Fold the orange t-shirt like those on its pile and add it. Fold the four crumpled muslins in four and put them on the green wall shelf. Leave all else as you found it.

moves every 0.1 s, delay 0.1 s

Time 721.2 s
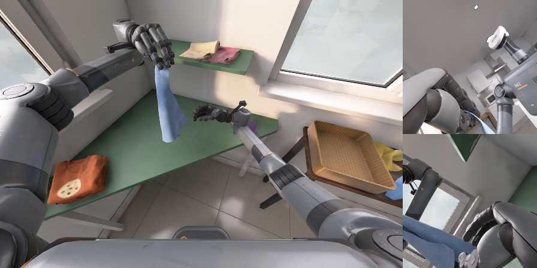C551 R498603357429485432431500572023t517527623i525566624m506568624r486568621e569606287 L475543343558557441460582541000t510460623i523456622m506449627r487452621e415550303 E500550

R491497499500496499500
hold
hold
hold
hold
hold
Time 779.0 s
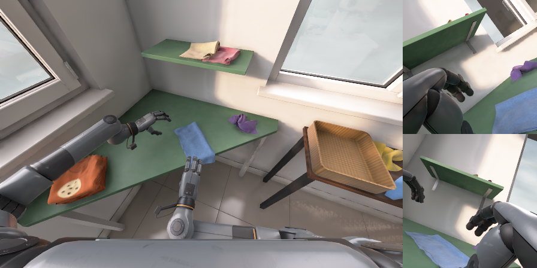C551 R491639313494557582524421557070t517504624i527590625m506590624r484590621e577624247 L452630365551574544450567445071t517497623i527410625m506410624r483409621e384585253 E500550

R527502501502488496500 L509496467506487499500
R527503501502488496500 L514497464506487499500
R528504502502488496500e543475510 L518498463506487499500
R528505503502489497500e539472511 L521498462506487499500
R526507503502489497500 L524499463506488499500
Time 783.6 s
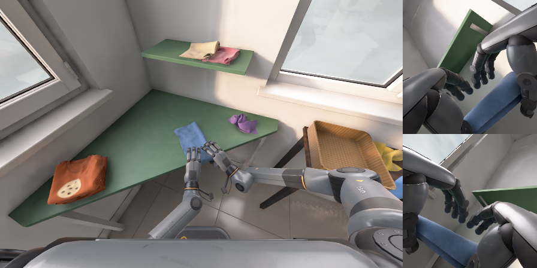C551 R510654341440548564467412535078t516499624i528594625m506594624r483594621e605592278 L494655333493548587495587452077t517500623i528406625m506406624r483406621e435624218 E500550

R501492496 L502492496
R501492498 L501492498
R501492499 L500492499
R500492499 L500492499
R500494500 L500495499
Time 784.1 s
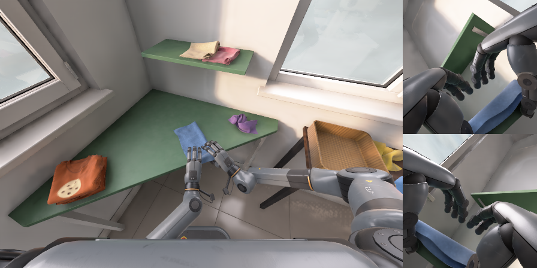C551 R511650339440548564467412534078t516499624i528594625m506594624r483594621e608590277 L494650332493548587494587452077t517500623i528406625m506406624r483406621e435624215 E500550

hold
hold
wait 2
R500500499t500502500i500497500m500497500r500499500 L500499499t500496500i500503500m500503500r500503500
R500499498t500504500i500495500m500495500r500496500 L500499498t500494500i499506500m500505500r501506500
R501499498m500495500 L500499498501500501500m500505500
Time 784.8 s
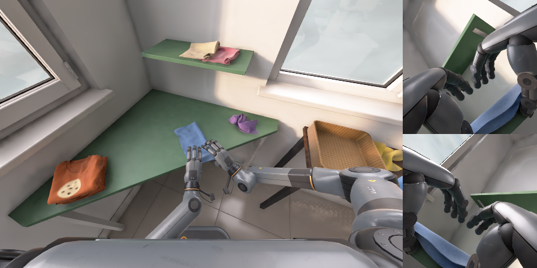C551 R511649339440548564467412534076t517500624i528592625m506593624r483593621e608589277 L494649331493548587495587452074t517499623i528408625m506407624r483408621e435624215 E500550

R501500498t500504500i500495500m500495500r500496500 L500499498t500495500i499506500m500505500r500505500
R501500498t500504500i500495500m500495500r500496500 L500500498t500495500i499506500m500505500r500505500
R501500498i500495500m500495500r500496500 L500500498t500495500m500505500r500505500
R501500498t500504500i500495500m500495500r500496500 L500500497t500495500i500505500m500505500r500505500
R501500498i500495500m500495500r500496500 Lt500495500i500505500m500505500r500505500
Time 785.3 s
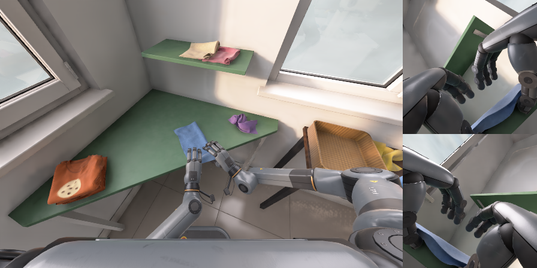C551 R512649338440548564467412534062t517506624i527584625m506585624r484587621e609589276 L494649330493547588494588452058t517491623i527417625m506415624r484416621e434624214 E500550

R501501499t500504500i500495500m500495500r500496500 L500501498t500496500i500505500m500505500r500505500
R501501499t500504500i500495500m500495500r500496500 L500501498t500496500i500505500m500505500r500505500
R501501498t500504500i500495500m500495500r500495500 L500501498t500496500i500505500m500505500r500505500
R501501498t500504500i500495500m500495500r500495500 L500501498t500496500i500505500m500505500r500505500
R502502499t500504500i500495500m500495500r500495500 L500502498t500496500i500505500m500505500r500505500
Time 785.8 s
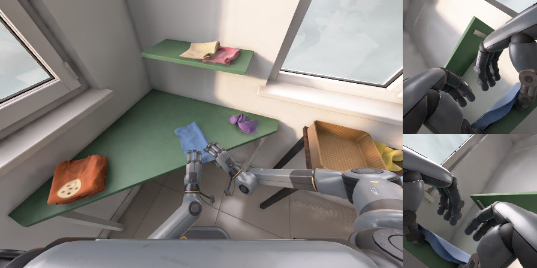C551 R512649337440548564467412534049t517511624i526577625m506577624r484580621e609589276 L494649329493547588494588452044t517485623i526425625m506423624r485424621e434623214 E500550

R502502499t500504500i500495500m500495500r500494500 L500502498t500496500i500505500m500505500r500505500
R501502498t500505500i500495500m500495500r500494500 L500501498t500496500i500505500m500505500r500505500
Rt500505500i500495500m500495500r501494499 L500501498t500496500i500505500m500505500r500505500
R501501499t500505500i500495500m500495500r501494499 L500502498t500496500i500505500m500504500r500505500
R501502499t500505500i500495500m500495500r500494500 Lt500496500i500505500m500505500r500505500
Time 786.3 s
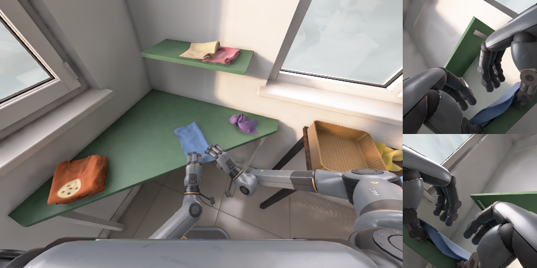C551 R513650337440548564467412534035t517518624i526569625m506569625r485572621e609589275 L494650328493547588494588452031t517479624i525432625m506431624r485431621e434623213 E500550

R501502498t500505500i500495500m500495500 L500502499t500496500i500505500m500505500r500505500
R501502498t500506500i500495500m500495500r500495500 L500502498t499496500i500505500m500505500r500505500
R501502498t500506500i499495500m500495500r500495500 L500502498t499495500i500505500m500505500r500505500
R501502499t500506500i499495500m500495500r500495500 L500502498t500495500i500505500m500505500r500505500
R501502499t500506500i499494500m500495500r500495500 L499502498t500495500i500505500m500505500r500505500
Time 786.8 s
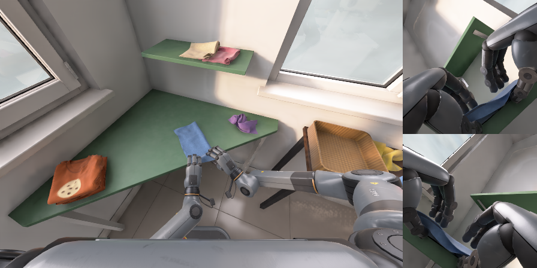C551 R514652336440548564467412534019t517526624i525561625m506561625r486564621e609590275 L494652327493547588494588452017t517473624i525440625m506438624r486439621e434623213 E500550

R501502499t500506500i499494500m500495500r500495500 L499502498t500495500i500505500m500505500r500505500
R501502498t500506500i499494500m500495500r500495500 L500502499t500495500i499505500m500505500r500505500
R501502498t500506500i499494500m500495500r500495500 L500502499t500495500i499506500m500505500r500505500
R501502499t500506500i499494500m500495500r500495500 L500502498t500495500i499506500m500505500r500505500
R501502499t500506500i499494499m500495500r500494500 L500502498t500495500i499506499m500505500r500505500
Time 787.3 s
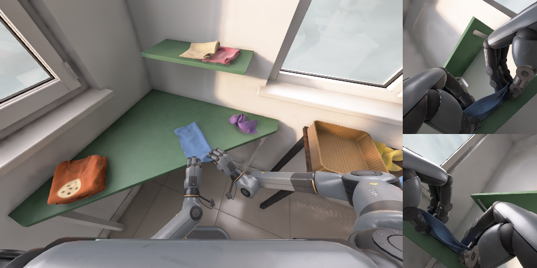C551 R514653335440548564467412534003t517535624i524553625m506554625r487556621e609590275 L494653326493547588494588452002t517465624i524447625m506446625r487447621e433623213 E500550

Rt500506500m500494500r500494500 Lt500495500m500505500r500505500
Rr501494500 Lt500493500m500505500
Rt501515495i499491496m500496497 Lt501491497i500506498m500503498
Rt503526489i499484493m500492495 Lt502479493i499513495m500507496
Rt504534485i498479491m500489494 Lt504469487i498519492m500511494
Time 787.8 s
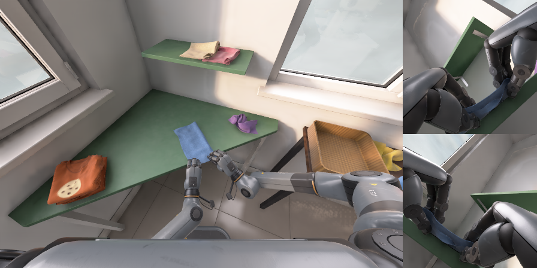C551 R514653335440548564467412534000t517536625i524552625m506551626r487548621e609590274 L494653326493547588494588452000t517465625i524449625m506448626r487452621e433623213 E500550

Lt504467485i498520491m500512494
hold
hold
Rm500490494
hold
hold
hold
Rt505534485
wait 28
R500496500e499495502 L500496500e498496500
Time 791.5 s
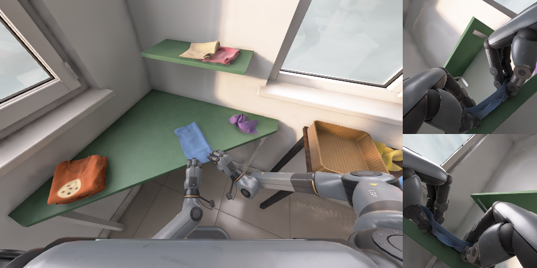C551 R514653335440548564467412534000t516536625i524551625m506550625r487548621e609590275 L494653326493547588494588452000t516464625i524450625m506448626r487452621e433623213 E500550

R500490500e499489502 L500489500e498489500
R500482500e500482500 L499482499e499482500
R500477500e501478499 L499477499e499478498
R501474500e502476500 L500474500e500478498
R501475500e502477500 L500475500e500479498
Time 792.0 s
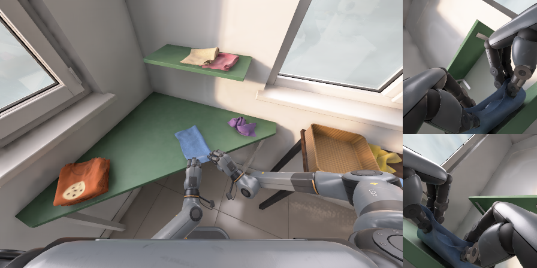C551 R514652335440548564467412534000t516536625i524551625m506550625r487548621e609589275 L494652326493547588494588452000t516464625i524450625m506448626r487452621e433623213 E500550

R500478500e501479500 L500478500e500479499
R500480500e500480500 L500480500e500479500
R500480500e499480500 L499481500e499479500
R500480500e500480500 L500480500e499479500
R500480500e500479500 L500479500e499479500
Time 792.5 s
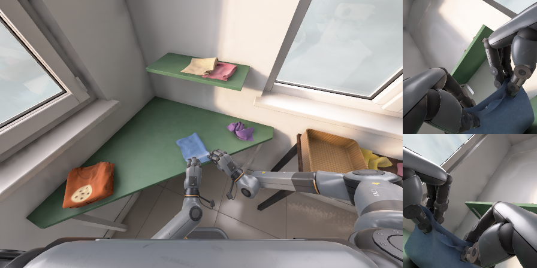C551 R514651335440548564467412534000t516536625i524551625m506550625r487548621e610589275 L494652326493547588494588452000t516464625i524450625m506448626r487452621e433623213 E500550

R500479500e500479500 L500478499e500479499
R500479500e500479500 L500479499e500479499
R501483500e498482501 L500484500e500480502
R501490500e497487501 L500491500e499484503
hold
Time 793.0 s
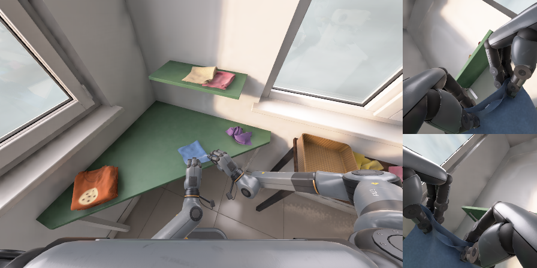C551 R515653335440548564467412534000t516536625i524551625m506550625r487548621e609590275 L494653326493547588494588452000t516464625i524450625m506448626r487452621e433623213 E500550

L499500500
hold
R500499500
hold
hold
R501496501498500499500 L501497501497500499500
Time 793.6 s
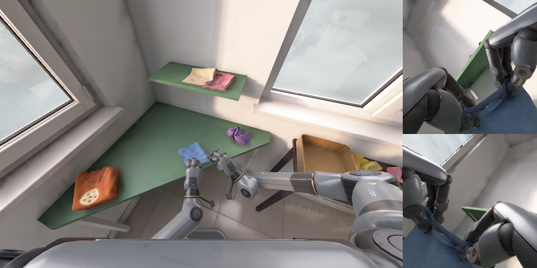C551 R514653335440548564467412534000t516536625i524551625m506550625r487548621e609590275 L494653326493547588494588452000t516464625i524450625m506448626r487452621e433623213 E500550

R503492502495500498500 L503493502495500498500
R505487503492500496500 L505487502492500496500
R505484503490500495500 L505484502489500495500
R506480502488500495500 L505480503488500495500e510498488
R507477502487500495500 L506477503487500495500e502500498
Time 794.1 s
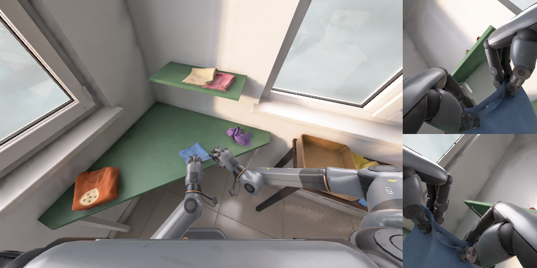C551 R517647336444561556461421548000t516536625i524551625m506550625r487548621e615580274 L496647327497561579500579439000t516464625i524450625m506448626r487452621e438622207 E500550

R506475503487500494500 L506475503487500494500e496502506
R506475503488500495500 L506475502488501494500e493503513
R506475502489499495500 L505475501489501495500e495503514
R505475501490499496500 L505475501489500496500
R505474500491500496500 L505474501490500496500
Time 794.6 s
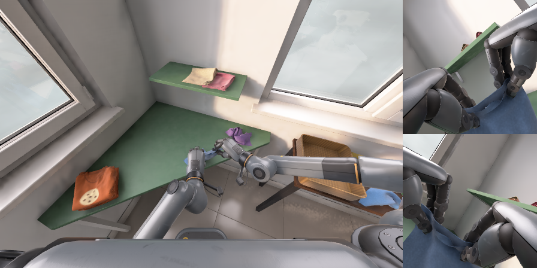C551 R520634337450577540454437563000t516536625i524551625m506550625r487548621e622565271 L500634328504577564507563423000t516464625i524450625m506448626r487452621e438624213 E500550

R505474500492500496500 L504473500491500496500e501505518
R504473499492500496500 L504473498492500497500e497505524
R503473498492500497500 L503473498493500497500e496504527
R503475497494500498500 L502475497493501497500e496503527
R502478497496500498500 L502478497495501498500e496502525
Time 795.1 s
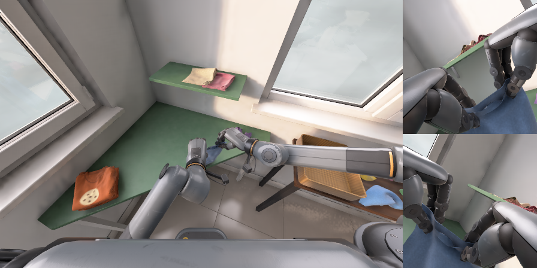C551 R523620335455585529451450571000t516536625i524551625m506550625r487548621e625552266 L503620326510585552511551415000t516464625i524450625m506448626r487452621e437626225 E500550

R502483498497500498500 L501483497497500499500e497501521
R502489499498500499500 L501488498497500499500e499501515
R501494499 L500493499e500500509
hold
R500500501500500500500
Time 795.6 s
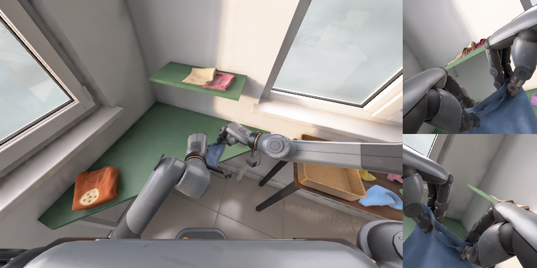C551 R523614334457586526450453573000t516536625i524551625m506550625r487548621e626547265 L503615325511587548511547413000t516464625i524450625m506448626r487452621e436626232 E500550

hold
hold
hold
hold
hold
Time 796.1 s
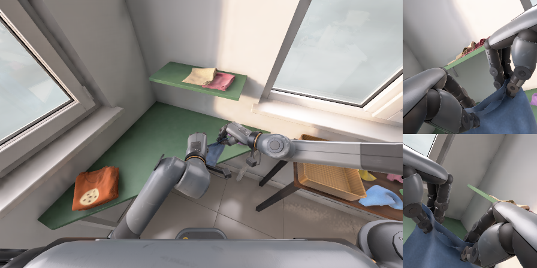C551 R523614334457587526450453573000t516536625i524551625m506550625r487548621e626547265 L503615326511587548511547413000t516464625i524450625m506448626r487452621e436626232 E500550

hold
hold
hold
hold
R501500500
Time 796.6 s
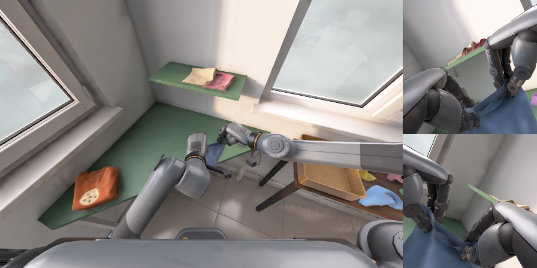C551 R523614334457587526450453573000t516536625i524551625m506550625r487548621e626547265 L503615326511587548511547413000t516464625i524450625m506448626r487452621e436626232 E500550

hold
hold
hold
hold
hold
hold
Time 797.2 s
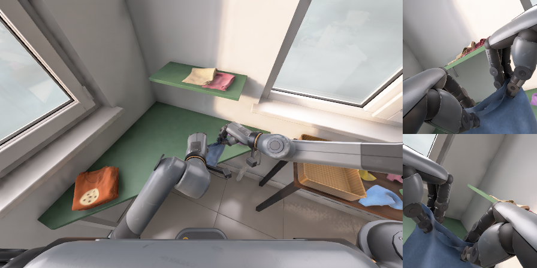C551 R523614334457587526450453573000t516536625i524551625m506550625r487548621e626547265 L503615326511587548511547413000t516464625i524450625m506448626r487452621e436626232 E500550

hold
hold
R501503498 L501503498
R502506496 L502506496501499501500
R503510495 L502510495
R503514495500499500500 L502514494
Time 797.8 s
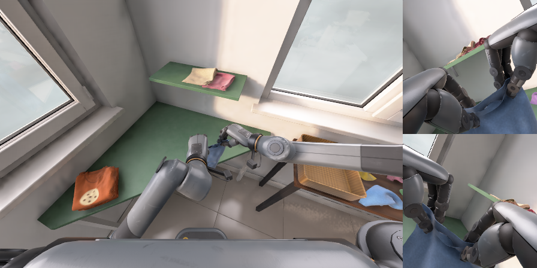C551 R524617333457587526450453573000t516536625i524551625m506550625r487548621e626548264 L504617324510586549512548413000t516464625i524450625m506448626r487452621e435626230 E500550

R501519496 L501519496
R500522500 L500522500
R499519503 L498519503
R497512506e496506510 L497513506
R495506512 L495507512
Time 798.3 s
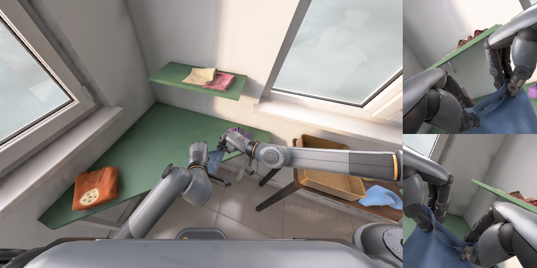C551 R524626333457587525449454573000t516536625i524551625m506550625r487548621e625555267 L504627325510586549512548413000t516464625i524450625m506448626r487452621e432625228 E500550

R493502518 L493502518
R492501522 L491500523
R491501524 L491500524
R492503523e492512513 L491502523e500499512
R493504520e492514511 L492504520e500499509
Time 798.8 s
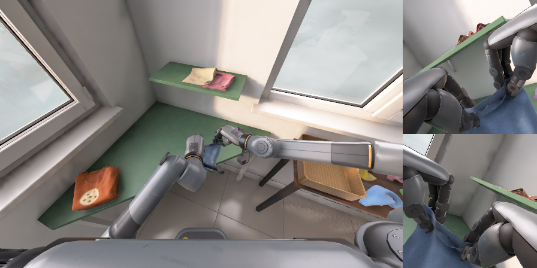C551 R519627345457587525449454573000t516537625i524551625m506550625r487548621e621559274 L499628336510587549512548413000t516464625i524450625m506448626r487452621e431625235 E500550

R493507518e492517509 L492506518
R493509518e491521508 L492509518
R494512518e491521507 L493512518
R494513518e490522506 L493513518
R494513517e490523504 L493512517
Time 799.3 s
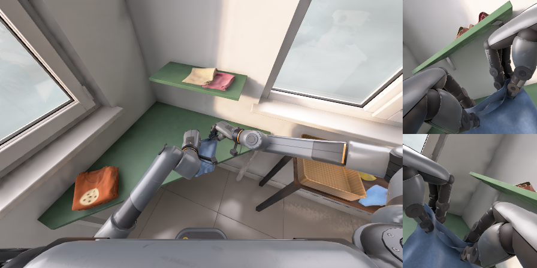C551 R515633355457587525449454573000t516537625i524551625m506550625r487548621e616570279 L495633346510586549512548413000t516464625i524450625m506448626r487452621e430625240 E500550

R494513516e489524503 L493512516
R494513516e488523503 L493513515
R494512517e487523502 L493513516
R494513517 L493514516
R494514516 L493514516
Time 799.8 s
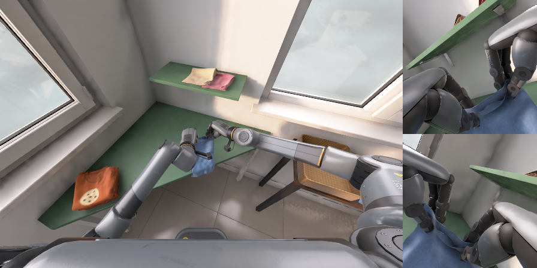C551 R512640364457587525449454573000t516537625i524551625m506550625r487548621e609585279 L492640355510586549512548413000t516464625i524450625m506448626r487452621e429624244 E500550

R495514516e484522501 L494514515
R495514515e483520502 L494515514
R495515515e481522499 L494515514
R495515515e479523498 L494515515
R495515515e478521499 L494515515
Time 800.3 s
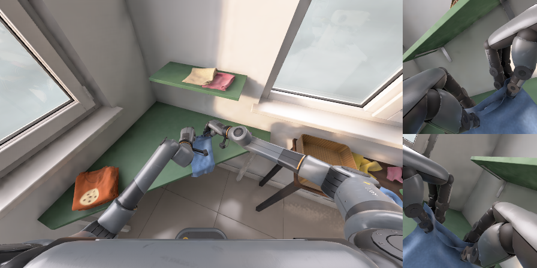C551 R508648372457587524449454573000t516537625i524551625m506550625r487548621e599597279 L488649363510586549512548413000t516464625i524450625m506448626r487452621e429623249 E500550

R495515515501501499500e477519500 L494515514
R495515515e476517500 L494515514
R495515515e475515501 L494515514
R496516514e475514501 L494515513
R496515514e474511502 L494516513
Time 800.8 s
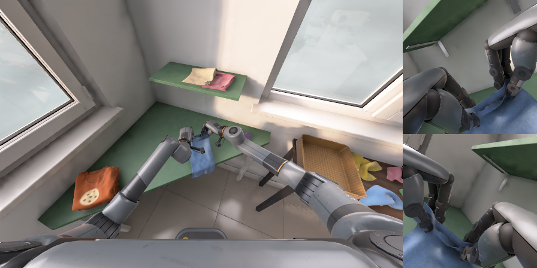C551 R505657380457587525449454573000t516537625i524551625m506550625r487548621e585607279 L485657371510586549512548413000t516464624i524450625m506448626r487452621e430622254 E500550

R496514513e476508503 L495514512
R497512511 L495512510
R498510508 L496510507500500501500
R499506506 L497507505
R500503503
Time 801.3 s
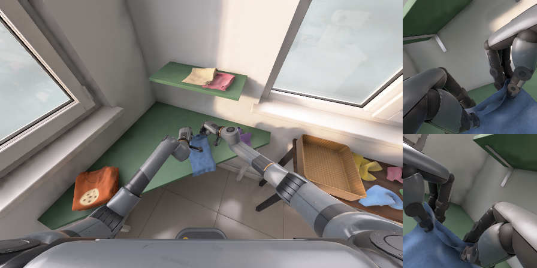C551 R503663384457587525449454573000t516537625i524551625m506550625r487548621e574610280 L483663376510586549512548413000t516464624i524450625m506448626r487452621e431621257 E500550

hold
hold
L499500499
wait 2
R501498497 L499499496
R501496493 L500497492
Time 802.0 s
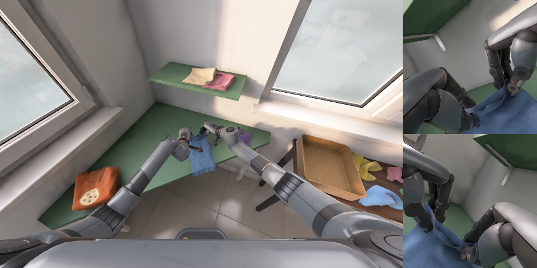C551 R503663384457587525449454573000t516537625i524551625m506550625r487548621e575610280 L483663376510586549512548413000t516464624i524450625m506448626r487452621e431621257 E500550

R502495488 L501495487
R503494484501500501500 L501495483
R503495481502500501500 L502495480501501500500
R504495479502500501500 L503496479502501501500e499505479
R505496479502500501500 L503497479502500501500e502506478
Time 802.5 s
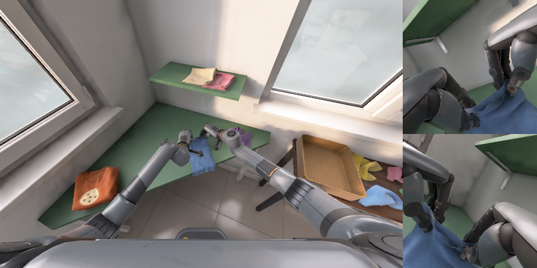C551 R504661376456586527450452572000t516537625i524551625m506550625r487548621e583611274 L484661367510586551511550414000t516464624i524450625m506448626r487452621e429623249 E500550

R506498479502500501500 L505498479502500501500e502505478
R507500480503500501500 L506500479502500501500
R507501480504500502500 L506502479503500501500
R508504480504500502500 L507505480504500502500
R510506480505500502500 L509507480505500502500
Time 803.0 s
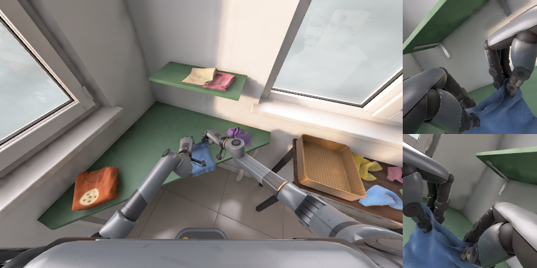C551 R507661365454583532451446569000t516537625i524551625m506550625r487548621e587616261 L488661357508583555510554417000t516464624i524450625m506448626r487452621e432625238 E500550

R512508481505500502500 L511509480506500502500
R513510482506500502500 L511510481506500503500e512502480
R512511483506500503500 L510511482506500503500e505500487
R510511484506501503500 L508512483506500503500e500499492
R509512484507501502500 L507514483506500503500e499500495
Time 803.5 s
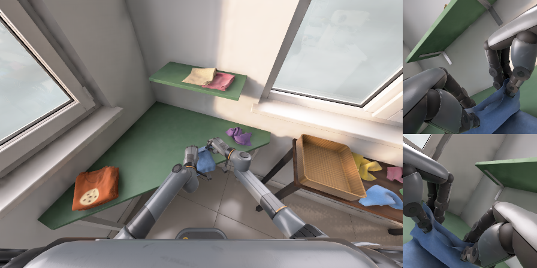C551 R513667356450577540454437563000t516537625i524551625m506550625r487548621e577624244 L493667347504577564507563423000t516464624i524450625m506448626r487452621e436626230 E500550

R510513485507501502500 L507515484506500503500e502500494
R509513487506500502500 L506513486506500502500e504500495
R508512489505500502500 L505512487506500502500e500500500
R507510492504500502500 L504511490505500502500e496500505
R505507495503500501500 L501508494503500502500e496500507
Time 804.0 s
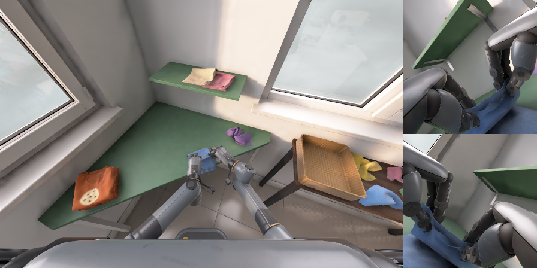C551 R516673349447570548457429556000t516537625i524551625m506550625r487548621e568626235 L497673341501570571504571430000t516464624i524450625m506448626r487452621e436626229 E500550

R503503498 L500504497e497500504
R502500500501501500500
hold
hold
R501500499 L498502498
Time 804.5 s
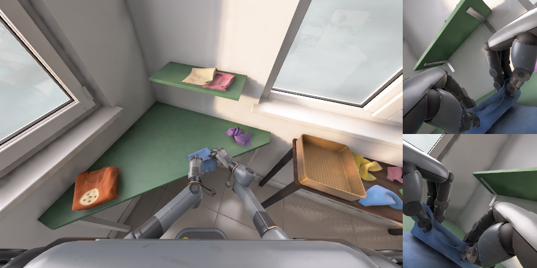C551 R516674349447569549458428555000t516537625i524551625m506550625r487548621e567627234 L497674340501569572503572431000t516464624i524450625m506448626r487452621e436626230 E500550

R501501497501499500500 L497503497501500501500
R501502495e504499498 L497504494502500501500
R501503494502500500500e503499496 L498505493502500501500
R501504492503500501500e498500495 L498507491503500502500
R500505491503500502500e495501494 L497508490503499502500
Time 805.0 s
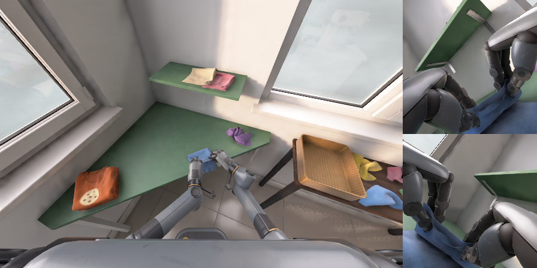C551 R516676346446567551458426553000t516537625i524551625m506550625r487548621e567627232 L497676337499567575502575433000t516464624i524450625m506448626r487452621e436626229 E500550

R500506490503500501500 L497508489503499502500
R501507490504500501500 L498508489504500502500
R501506490504500502500 L498509489504500502500
R502506491504500502500 L499508490504500502500
R502506492504500501500e501499498 L499507491504500502500
